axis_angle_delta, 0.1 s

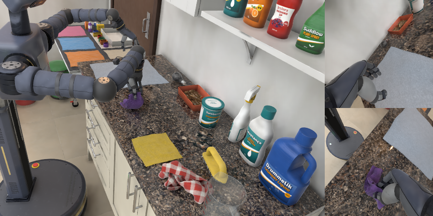R 531 -36 800, 18 -56 -81, -23 78 -59, 3, tips 14 33 126, 21 51 126, 2 50 126, -13 47 122, -27 49 110. L 517 397 867, 0 0 -100, -100 8 0, 45, tips 15 -17 124, 21 -76 125, 4 -77 125, -13 -77 122, -28 -78 109. Base. Camera 434 -1147 1509, 18 81 -56, 98 -13 12

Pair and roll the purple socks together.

right position: -0.1 0.4 0.1; rotation: -0.95 -0.28 0.15 7.9; gripper: 0.0; thumb: 0.5 4.1 -2.0; index: -0.2 -2.3 -1.1; middle: 0.3 -1.1 -0.6; ring: 0.0 0.0 0.0; little: 0.0 0.0 0.0
left position: 0.0 0.0 0.0; gripper: 4.4; thumb: 0.0 0.0 0.0; index: 0.0 -0.1 0.0; middle: 0.0 0.0 0.0; ring: 0.0 0.0 0.0; little: 0.0 0.1 0.0
base: 0.0 0.0 0.0
